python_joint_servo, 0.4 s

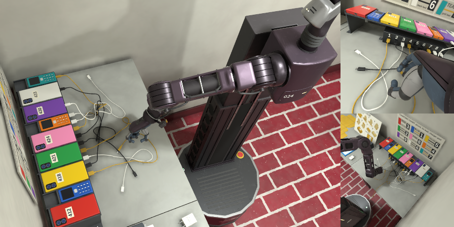R joints -26 77 -89 95 -33 -71 -125, -16 -513 74, 42 -7 -91, -18 -98 0, 12, tips 15 22 91, 15 57 92, 6 37 62, -9 34 56, -18 33 50. Torso joints 840. Base. Camera 644 -769 1450, -47 27 -84, 31 94 12
arm.servo_j([-0.456, 1.343, -1.557, 1.666, -0.576, -1.241, -2.183])
arm.gripper.move(0.012)
arm.move_thumb(0.015, 0.022, 0.091)
arm.move_index(0.015, 0.057, 0.092)
arm.move_middle(0.006, 0.037, 0.062)
arm.move_ring(-0.009, 0.034, 0.056)
arm.move_little(-0.018, 0.033, 0.050)
torso.move(0.840)
base.move(0.000, 0.000, 0.000)

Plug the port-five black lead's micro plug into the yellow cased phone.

arm.servo_j([-0.426, 1.365, -1.573, 1.521, -0.823, -1.164, -2.222])
arm.gripper.move(0.013)
arm.move_ring(-0.009, 0.034, 0.055)
arm.move_little(-0.018, 0.032, 0.050)
